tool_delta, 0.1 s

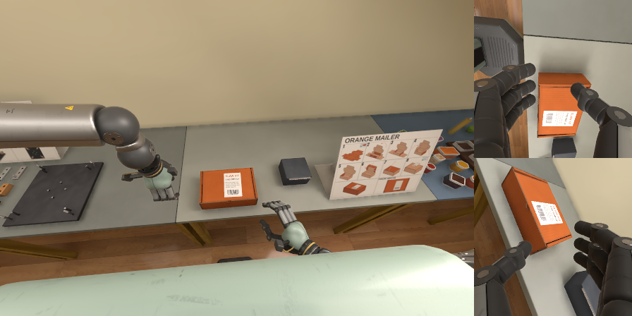R 103 589 186, -58 34 74, 29 -76 58, 54, tips 0 -37 145, 23 35 146, 0 35 147, -23 35 146. L -232 547 270, -1 99 12, -10 -12 99, 45, tips 0 32 145, 23 -30 147, 0 -30 147, -23 -30 147. Base. Head -5 54. Camera 762, 0 81 58, 100 0 0

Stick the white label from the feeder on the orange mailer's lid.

done
